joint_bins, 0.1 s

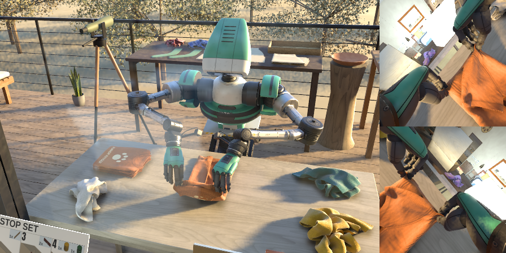R joints 105 39 -89 95 61 -55 42, 650 -71 914, 15 3 -99, 91 38 15, 1, tips 16 39 124, 22 54 126, 6 56 126, -13 47 122, -28 49 109. L joints 88 41 -70 98 52 -62 36, 646 89 910, 18 -4 -98, -91 37 -18, 0, tips 15 -38 124, 21 -51 126, 5 -52 125, -13 -47 122, -28 -49 109. Torso joints 167. Base. Camera 1736 356 1733, -85 -29 -45, -31 95 -4

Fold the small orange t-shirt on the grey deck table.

128 134 129 140 119 126 136 0 128 128 128 128 128 128 128 128 128 128 128 128 128 128 128 126 134 129 140 121 129 134 0 128 128 128 128 128 128 128 128 128 128 128 128 128 128 128 128 128 128 128
